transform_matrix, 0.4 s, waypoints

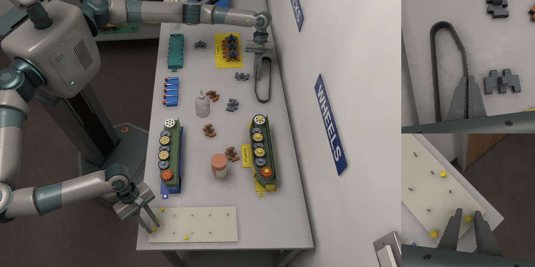R 698 -391 54, 41 -17 -90, -39 -92 0, 25. L 751 468 29, 14 -40 -91, -95 -31 0, 3. Base. Camera 1045 -542 1122, -30 45 -84, 88 46 -6
right matrix: 0.824 -0.395 0.406 0.698 -0.356 -0.919 -0.172 -0.391 0.441 -0.003 -0.897 0.054; gripper: 0.025
left matrix: 0.282 -0.950 0.136 0.751 -0.862 -0.313 -0.400 0.468 0.422 -0.004 -0.907 0.029; gripper: 0.003
base: 0.000 0.000 0.000

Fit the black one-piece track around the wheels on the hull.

left matrix: 0.281 -0.950 0.137 0.750 -0.862 -0.313 -0.399 0.467 0.422 -0.006 -0.907 0.066; gripper: 0.000
